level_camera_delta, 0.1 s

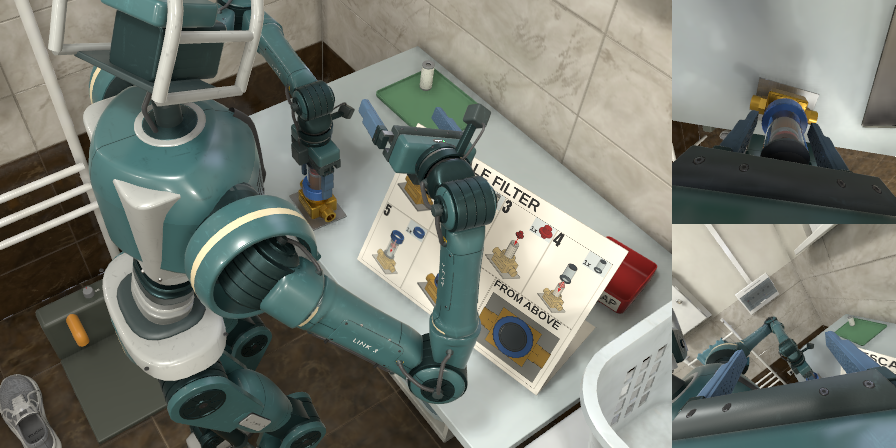R 100 686 794, -30 12 95, 91 33 25, 110. L -35 1055 1016, 1 100 0, 52 0 -85, 70. Base. Camera 1134, 0 76 65, 100 0 0

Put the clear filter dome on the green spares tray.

R500500500 L500495500500545498500 B500500500
